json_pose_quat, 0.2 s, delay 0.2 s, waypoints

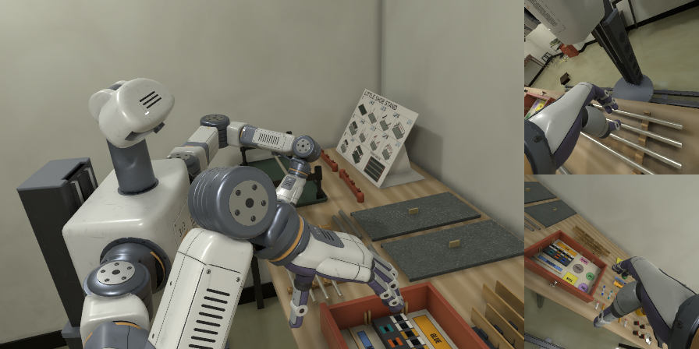R 411 -325 1184, 5 3 -100, 95 29 6, 96, tips 15 -12 123, 21 106 124, 4 106 125, -13 107 122, -28 104 102. L 305 364 899, -9 4 -100, 58 81 -2, 20, tips 15 -29 125, 24 -64 126, 7 -64 125, -10 -41 66, -22 -39 60. Base. Camera 378 -747 1572, -10 90 -42, 99 5 -11
{"right": {"position": [0.411, -0.325, 1.184], "rotation": [0.013, 0.594, 0.804, 0.029], "gripper": 0.096, "thumb": [0.015, -0.012, 0.123], "index": [0.021, 0.106, 0.124], "middle": [0.004, 0.106, 0.125], "ring": [-0.013, 0.107, 0.122], "little": [-0.028, 0.104, 0.102]}, "left": {"position": [0.305, 0.364, 0.899], "rotation": [0.049, -0.305, -0.951, -0.007], "gripper": 0.020, "thumb": [0.015, -0.029, 0.125], "index": [0.024, -0.064, 0.126], "middle": [0.007, -0.064, 0.125], "ring": [-0.010, -0.041, 0.066], "little": [-0.022, -0.039, 0.060]}, "base": [0.000, 0.000, 0.000]}

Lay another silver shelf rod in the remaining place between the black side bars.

{"left": {"position": [0.303, 0.329, 0.886], "rotation": [0.036, -0.418, -0.908, -0.001], "middle": [0.007, -0.065, 0.125], "little": [-0.021, -0.039, 0.060]}}
